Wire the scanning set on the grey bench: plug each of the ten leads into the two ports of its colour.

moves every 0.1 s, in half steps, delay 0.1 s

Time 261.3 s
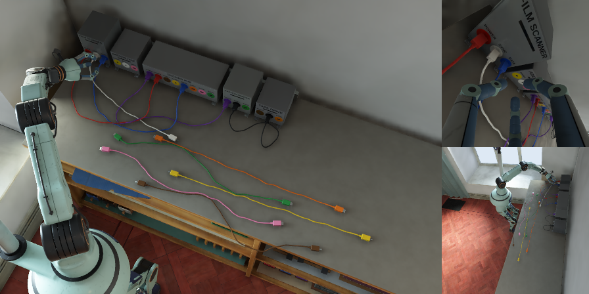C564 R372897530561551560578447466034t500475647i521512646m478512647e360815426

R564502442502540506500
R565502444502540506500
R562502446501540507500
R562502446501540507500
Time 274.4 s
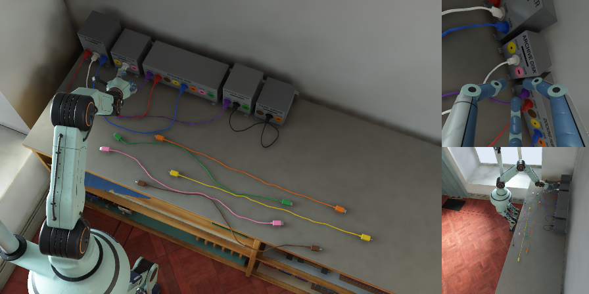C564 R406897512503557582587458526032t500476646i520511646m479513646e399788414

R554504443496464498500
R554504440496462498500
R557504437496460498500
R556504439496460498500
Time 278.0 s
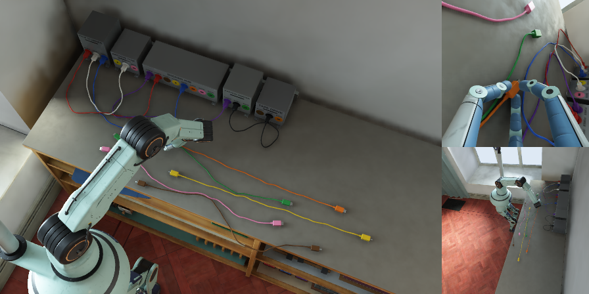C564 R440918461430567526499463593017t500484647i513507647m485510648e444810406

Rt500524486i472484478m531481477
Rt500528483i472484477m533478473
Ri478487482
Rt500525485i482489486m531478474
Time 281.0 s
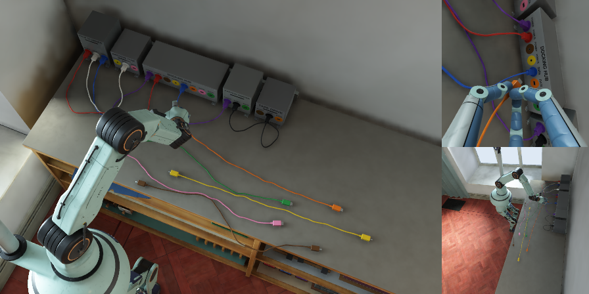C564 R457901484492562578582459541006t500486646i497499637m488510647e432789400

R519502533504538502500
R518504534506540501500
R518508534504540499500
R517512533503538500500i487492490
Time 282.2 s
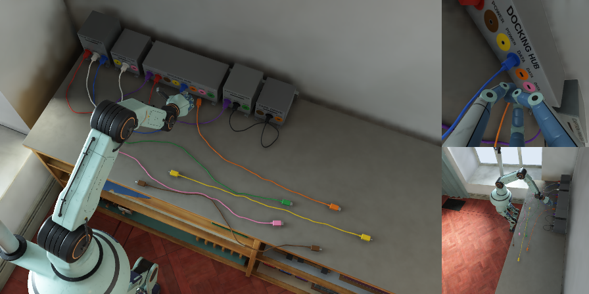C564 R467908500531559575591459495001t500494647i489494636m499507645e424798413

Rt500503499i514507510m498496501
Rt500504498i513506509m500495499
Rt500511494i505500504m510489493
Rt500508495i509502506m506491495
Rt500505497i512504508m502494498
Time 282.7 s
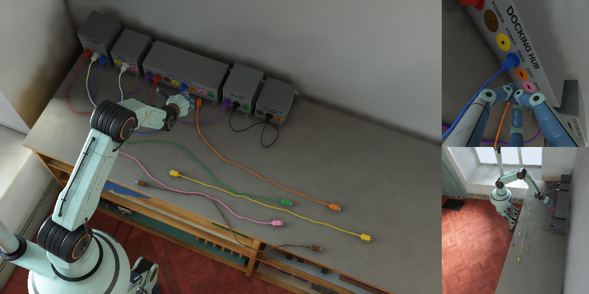C564 R467908500531559575591459495002t500494647i488496636m496507646e424798413

hold
Ri512504508m502495498
R510500481496496501500t500503498i514505508m500496498
R526500450491488505500t500493499i522510510m493500499
R537498431488482505500t500485499i529513510m486504500
R535500430488482505500t500484499i531515510m485505500
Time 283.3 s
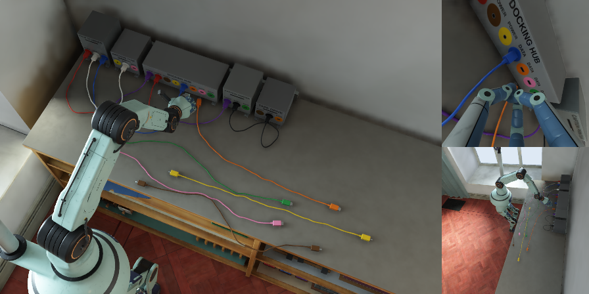C564 R469908496527562574592460500003t500492647i490497636m495508646e427797410

R525500448491488505500m489502500
R511500478494494502500t500495500
hold
R498500501500500500500
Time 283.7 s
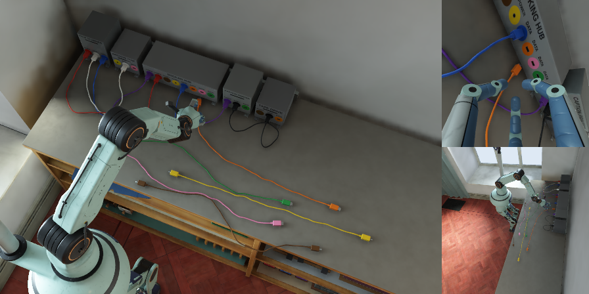C564 R474908485518567572592463511031t500476646i520511646m479512646e432793404

hold
hold
R503504513500496500500
R508512532500490500500
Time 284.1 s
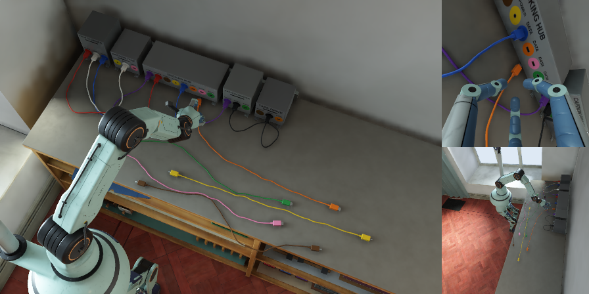C564 R474908485518567572592463511033t500476646i521512646m479512646e432793404

R511518545500484500500
R513520551500482500500
R511520545500484500500
R508522538500488500500
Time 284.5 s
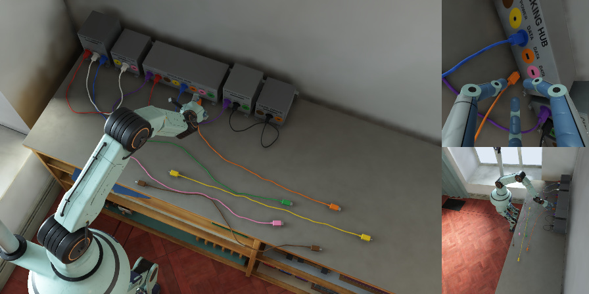C564 R476912494511567573591463521033t500476646i521512646m478512646e435801407

R506524529
R502526519
R500522510
R499514506
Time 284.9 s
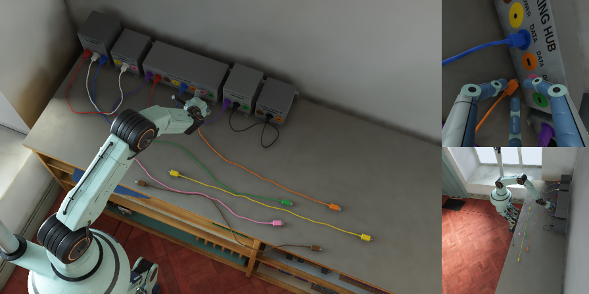C564 R477917500507567574589463526033t500476646i521512646m478512646e437809410

R501508504
hold
hold
Rt500505501i494497500m506497500
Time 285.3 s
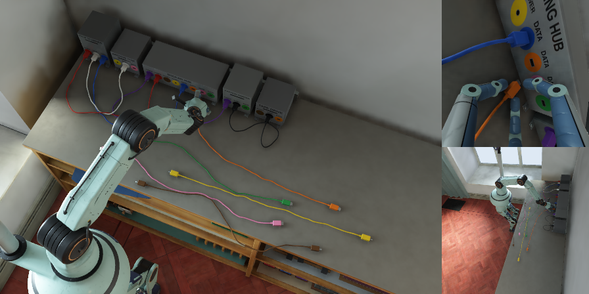C564 R477919501507567574589463525032t500477646i521512646m479512646e437810411

Rt500510501i490494500m510495500
Rt500510500m510494500
Rt500506497i491495496m509495496
Rt500513492i484491489m518488488
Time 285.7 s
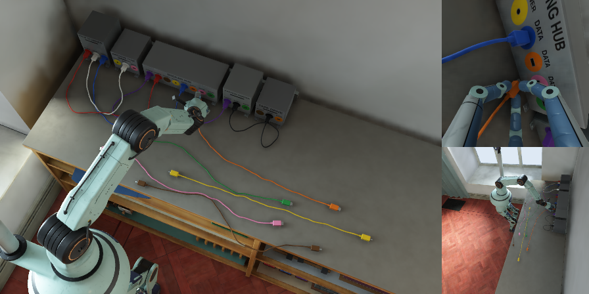C564 R477919501507567574589463525016t500484647i512507646m485510648e437811411

Rt500510494i490494493m513489490
Rt500509495i496498497m509489493
Rt500513493i494497496m514485489
Rt500516491i491495494m518483486
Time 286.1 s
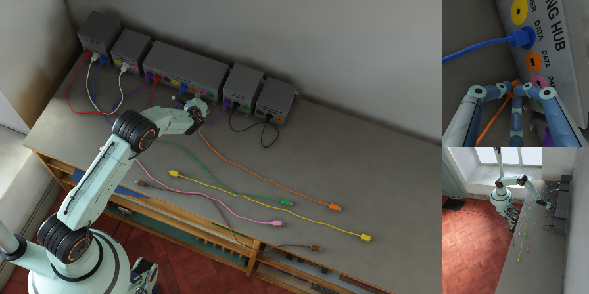C564 R477919501507567574589463525009t500485646i505503641m488510646e437811411

Rt500518490i489494493m520482484
Ri490494493
R499500498i492495495m520481484
R496498493i493495495m520481483
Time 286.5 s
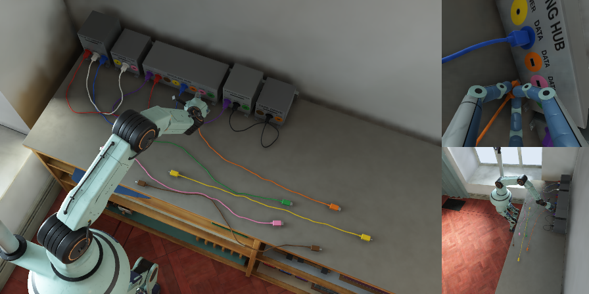C564 R477919501507567574589463525007t500485645i503502639m487510646e437811411

R493494482
R486484467502504499500
R480472457504510499500i494496496m520481483
R477446457507518499500
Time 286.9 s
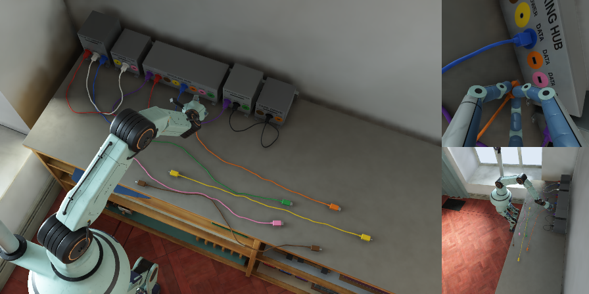C564 R475916496509566574590462523007t500485645i502502639m487509646e437807410

R473428468509526498500i495496497m519480483
R459436497510528497500t500520488i493495496m521479481
R452462524509528498500t500522486i490494493m524477477
R469502541506520498500t500525484i488492491m527476474
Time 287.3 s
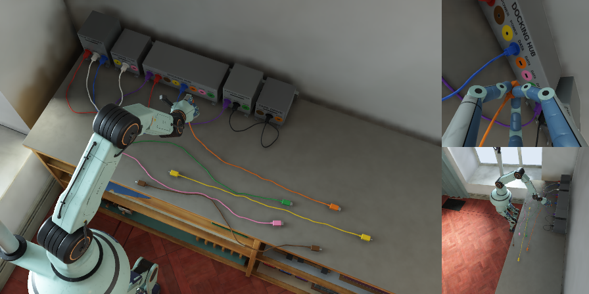C564 R468903492524561576591460503007t500485645i502501640m487509646e428793406

R493530545503514497500t500520488i495496497m521478481
R505532535t500519489i497497498m519479482
R506518521t499520488i496497497m521478480
R502508509t499519489i497498499m520478482
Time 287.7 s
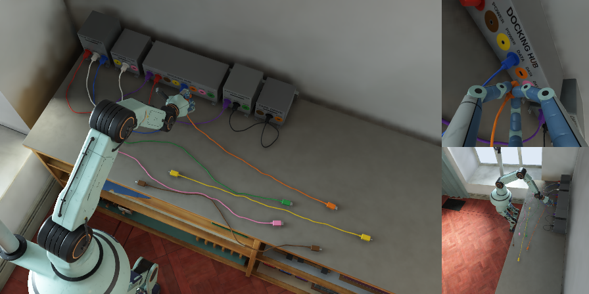C564 R467908500531559574591458495006t500485645i502501640m487509646e424797412

hold
Rt499520488i498498499m520478481
hold
R501500502503500500500
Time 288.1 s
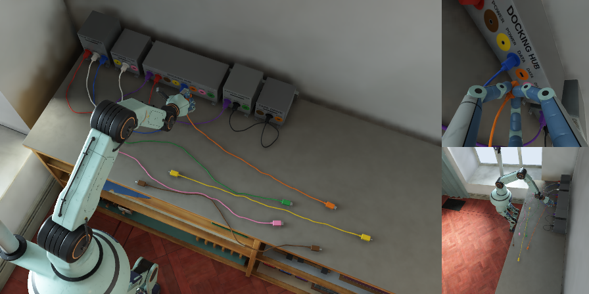C564 R467908500531559575591458495007t500485645i502502640m487509646e424799413

R502502509507500499500
R504506515513500497500
R504506517516500497500t499520488i498499500m520477481
R504504515513502497500
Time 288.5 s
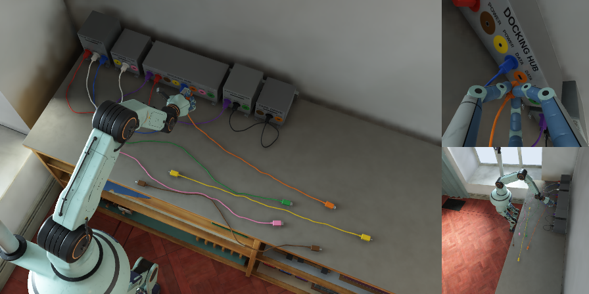C564 R467909503532554578590458492007t500485645i503502640m487509646e425801414

R505504512
R505504509503500500500t499521487i499499499m520476480
R505502506
R505504503
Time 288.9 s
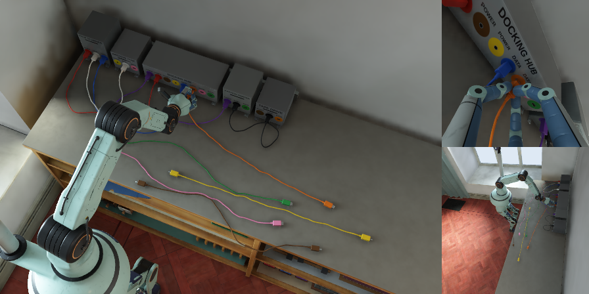C564 R468910505533549581590458489007t500485645i503502641m487509646e425804415

R504504502
R504504502
R500500503
R497498505t499523485i496497497m523474476
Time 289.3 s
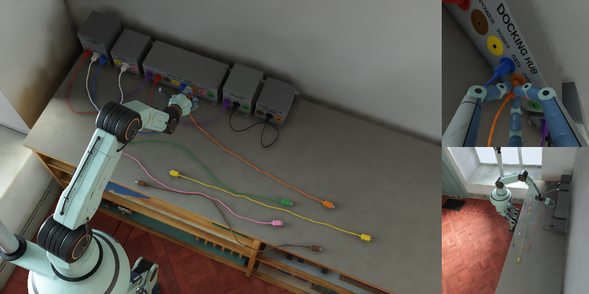C564 R469910506533549581590458489007t500485645i503502641m487509646e426805416

R499498506t499521488i499499500m520476480
R504500507t500519489i489493491m522477480
R505500509t499514492i500501500m514480487
R506502511t499515492i499500499m515481487
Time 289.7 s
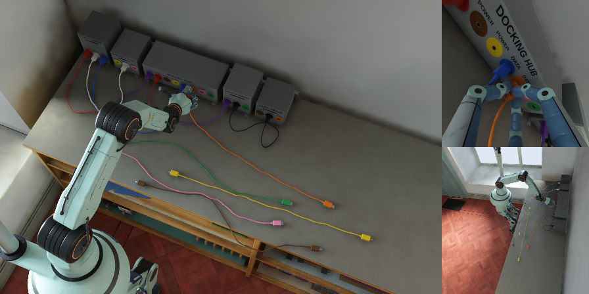C564 R469910506533550581590458489006t500485645i501501639m487508645e426806416

R506502513t499518490i496499497m519480484
R507500518t499521488i493496495m522479481
R508500519t500523487i486492488m528484479
R508500519t500525485i484491486m531482476
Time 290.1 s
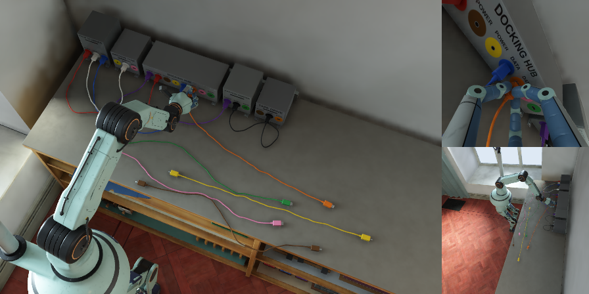C564 R469910507532550580590458490006t500485645i501501639m486508645e426806416

R508502522t500526484i482490485m531481475
R509502524
Ri483490485
hold
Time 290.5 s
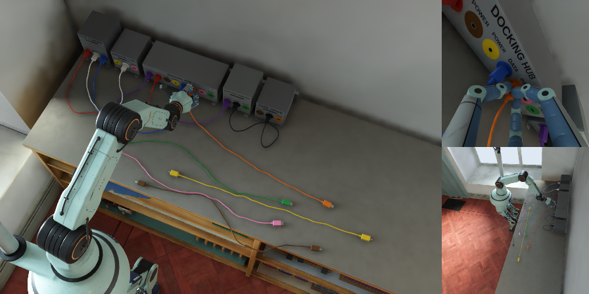C564 R470910508533550580590458490005t500486645i501501638m487509645e426807416

hold
R505502519
hold
R510502518
R511502517
R511506517
R511508517
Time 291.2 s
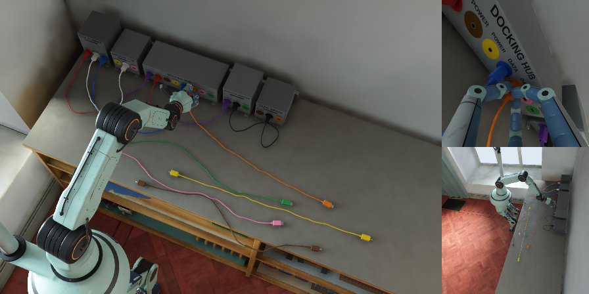C564 R470910509532550580590458490005t500485645i501501638m487509645e426807416

R508508519
R504508520
R505508519
R508506519
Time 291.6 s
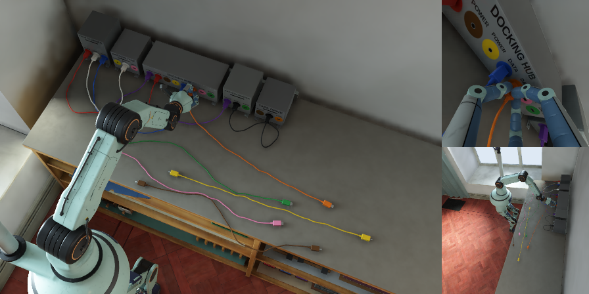C564 R470910509533550580590458489005t500486645i501501638m487509645e426807417

R510506518
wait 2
R504502507t500514494i491495494m517489490
R500500500t500501500i499500500m501500500
R500500500t500498500i502501500m498501500
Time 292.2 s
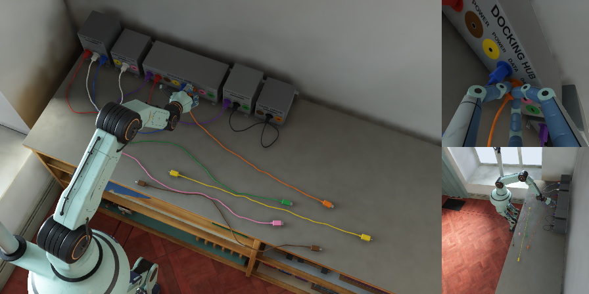C564 R470910508533550580590458490006t500485645i501501638m487509645e426807416

R500498500
R500492497t500499499
R499482493
R493470482
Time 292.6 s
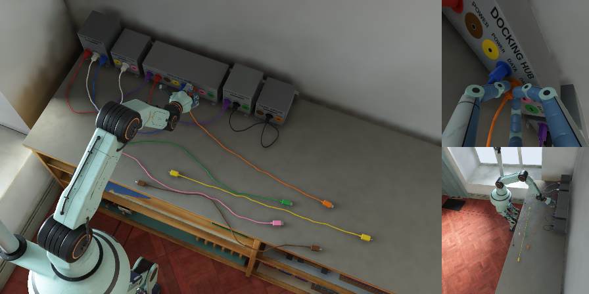C564 R470909508533549581590458489011t500482645i502502638m484511645e426806416

R489460470m501499500
R484454461t500499501i508504505m499500501
R480456454t500498501i511506506m498500501
R484470459t500497502i512507506
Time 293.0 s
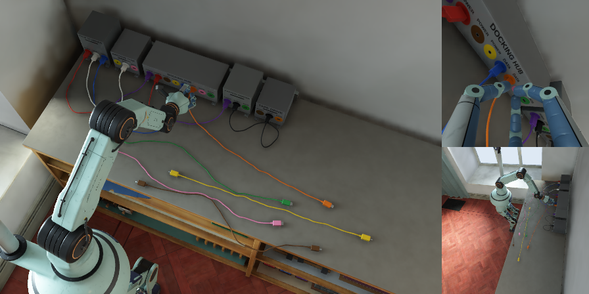C564 R467900501533549581590458489014t500482645i506504641m484510646e424797412

R487484469i508505504m498500501
R495496484i505503503
R499498496i503502501
R500500500
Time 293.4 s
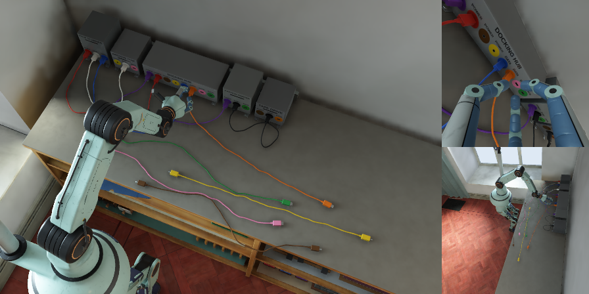C564 R465897495533549581590458489024t500479647i516510646m482510647e422791408

hold
hold
B500496500
B500489500
B501481500
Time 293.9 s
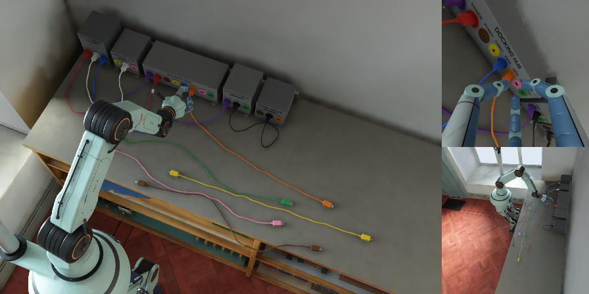C564 R465897495533549581590458489025t500479647i518511646m482510647e423790408

B501474500
B501469500
B501468500
B502468500
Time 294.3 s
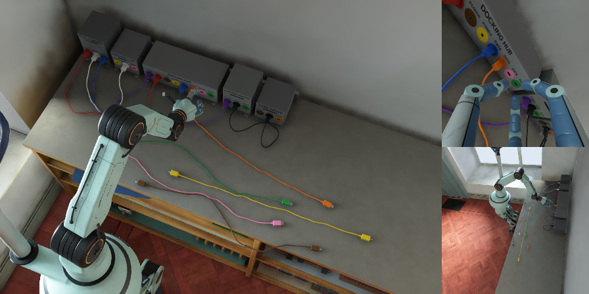C564 R476897491533549581590458489025t500479647i518511646m482510647e432790404

B502471500
B501476500
B500483500
B500491500
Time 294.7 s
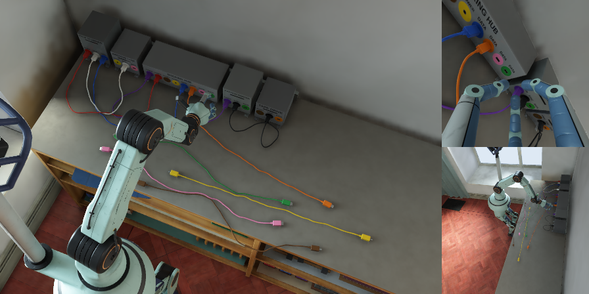C564 R488897488532549581590458489025t500479647i518511646m482510647e444790400

hold
hold
hold
hold
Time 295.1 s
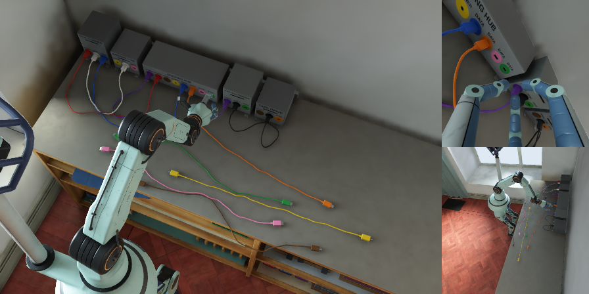C564 R489897487533549581590458489025t500479647i518511646m482510647e446790400

hold
hold
hold
R500500490t500496500i504502501m497502500
R503500475500502500500
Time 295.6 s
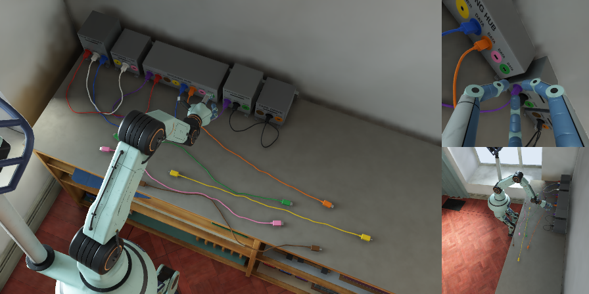C564 R489897487533549581590458489025t500479647i518511646m482510647e446790400

R523502455498510501500
R544502443500518503500
R561502439498528504500
R569502439498534504500
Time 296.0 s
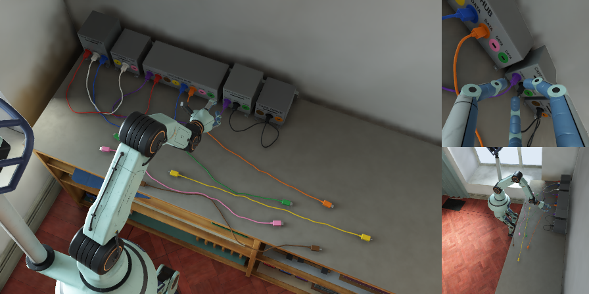C564 R494897479538550578590459483033t500475647i521512647m479512647e448788397

R571502439498538504500
R571504442498538504500
R571504442497538505500
R573504440497540505500
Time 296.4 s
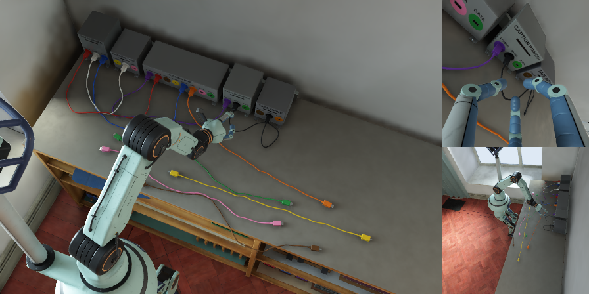C564 R509898465555552565583461461033t500475647i521512647m479512647e451787394

R573502440498540504500
R571502442498538504500
R574502442497538505500
R573504440497538505500
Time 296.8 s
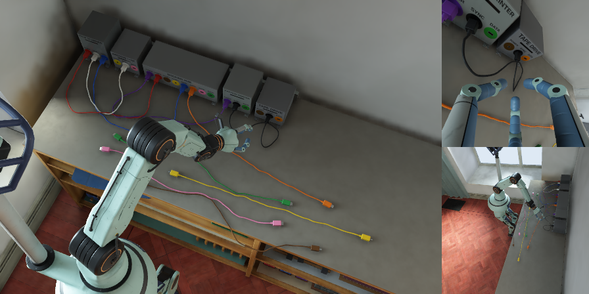C564 R525898452569556547571464439033t500475647i521512647m479512647e454787392

R573502440498540504500
R572502443498538504500
R572502443498538504500
R574502442498538504500
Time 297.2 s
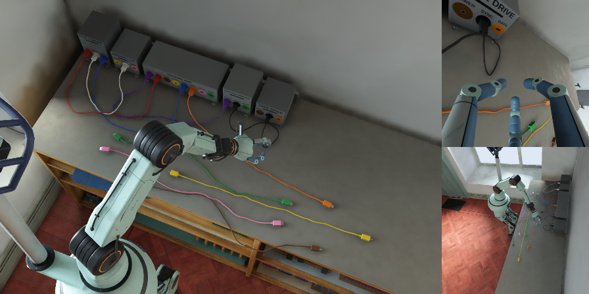C564 R542899438577559525552465422033t500475647i521512647m479512647e459789390

R572502443498538504500
R576502441497540505500
R576502441497538505500
R576502441498538504500
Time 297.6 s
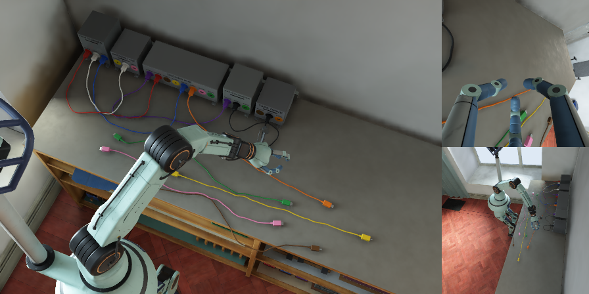C564 R558900425578562502530465411033t500475647i521512647m479512647e466794388

R576502441498540504500
R574506439498540504500
R574514442498538504500
R571524447498536504500
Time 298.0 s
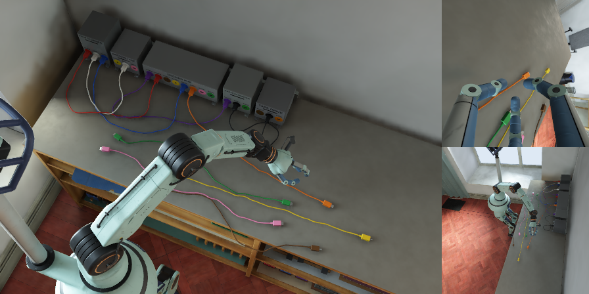C564 R574901411573565478504464407033t500475647i521512647m479512647e474804387

R561540455498530504500
R544550469500520503500
R528542480500512500500
R514524491
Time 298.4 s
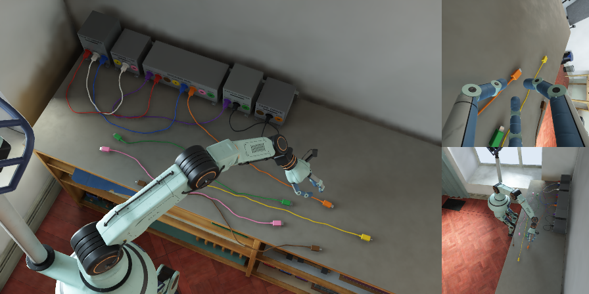C564 R587909401564567463485463408033t500475647i521512647m479512647e484821385

R506510498
R502504499500500500500
hold
hold
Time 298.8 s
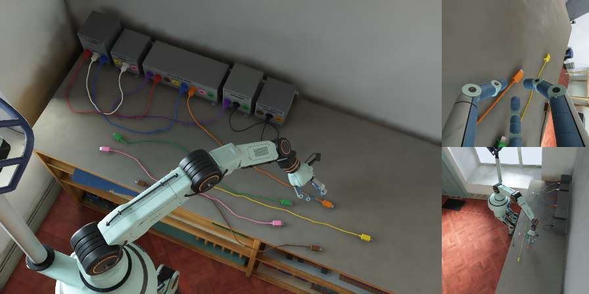C564 R588912400563567461483463409033t500475647i521512647m479512647e485825385

R517502489499496498500
R532504476499492498500
R538510471500490500500
R535516474500492500500
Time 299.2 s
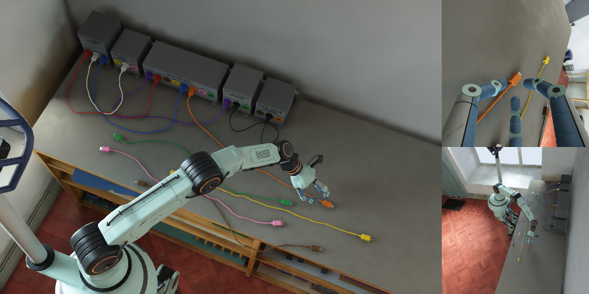C564 R592913397564567462485462408033t500475647i521512647m479512647e487827383

R523524481500494500500
R511526491
R506520498
R503516497
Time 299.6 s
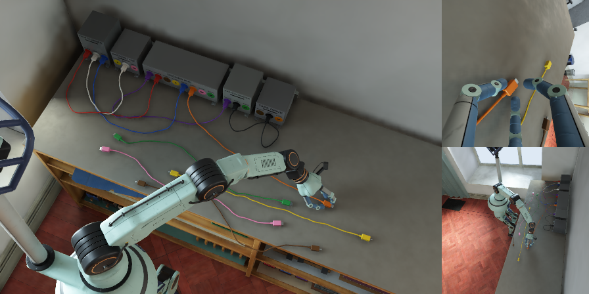C564 R597917394566567465490463408033t500475647i521512647m479512647e490831380

R502508499
hold
Rt500506500i494496500m506497500
Rt500512500i489494500m510494500
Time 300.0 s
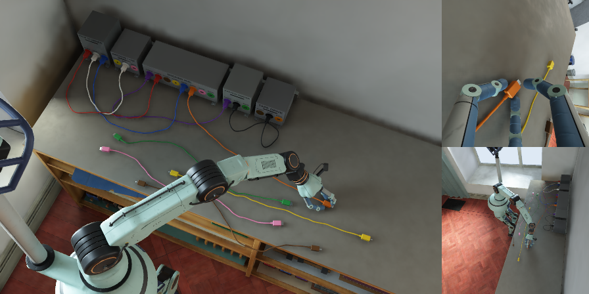C564 R598919394566567466490463408032t500476646i521512647m479512647e490833380

Rt500503499i495497498m504497498
Rt500512494i484491491m516491491
Rt500521487i475485481m527484480
Rt500527483i471483475m531480474
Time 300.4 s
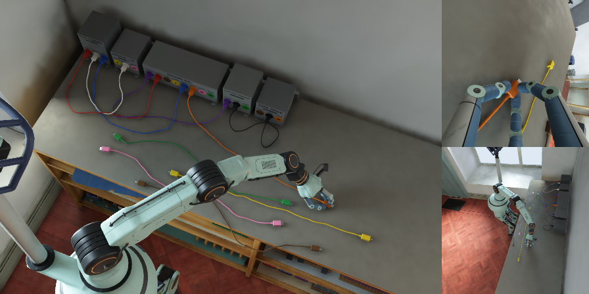C564 R598919393566567466490463408011t500484645i507504642m488510645e490833380

Ri480489484m528478475
Rt500520489i489494494m524480481
Rt500518491i496499500m522482484
Rt500518490i497499500m522482482
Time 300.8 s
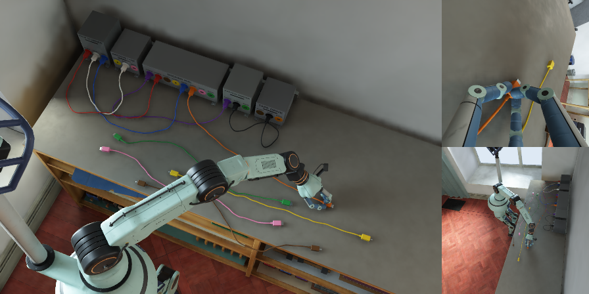C564 R598919393566567466490463408005t500485645i500500637m487509646e490833380

Rm523481482
R500500500
R500494500i497499500m522480481
R500484500
